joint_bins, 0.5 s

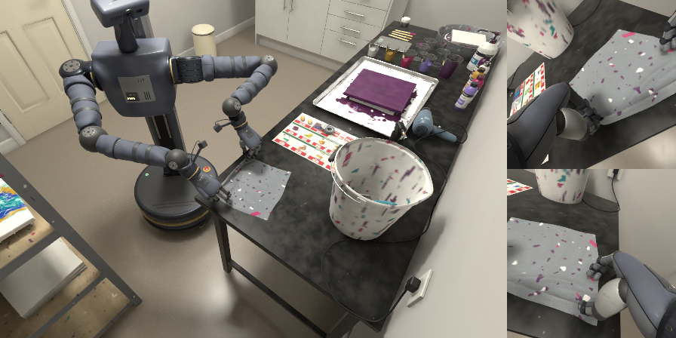R joints 76 -15 -90 58 -114 41 -135, 517 308 22, -18 32 -93, 77 64 7, 46, tips 15 17 125, 24 77 126, 6 77 125, -10 40 66, -21 39 60. L joints 115 101 -123 138 47 -84 86, 363 430 50, -4 -5 -100, -71 -70 7, 0, tips 15 -39 124, 21 -48 125, 4 -48 126, -13 -47 122, -28 -49 109. Torso joints 558. Camera 1177 351 898, -66 8 -75, 12 99 0

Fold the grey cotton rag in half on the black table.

125 127 126 125 128 125 126 116 127 130 128 128 126 128 128 128 128 128 128 128 128 128 128 128 128 128 127 128 128 128 0 128 128 128 128 128 128 128 128 128 128 128 128 128 128 128 128
